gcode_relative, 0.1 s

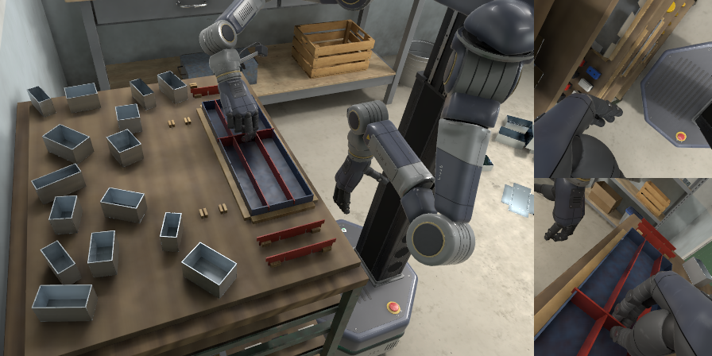R 398 -96 923, -2 10 -99, -10 99 10, 0, tips 16 40 124, 23 54 125, 7 52 125, -10 43 56, -22 42 51. L 140 89 820, -60 23 -76, -75 15 64, 96, tips 15 12 123, 21 -106 124, 4 -106 125, -13 -107 122, -28 -104 102. Base. Camera 684 667 1576, -30 -65 -70, -93 36 6

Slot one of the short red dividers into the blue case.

T1 G91 G1 X-0.2 Y0.2 Z-0.5
T1 M100 (thumb) 0.0 -5.5 2.0
T1 M100 (index) 0.5 2.5 1.0
T1 M100 (middle) 0.5 2.5 1.0
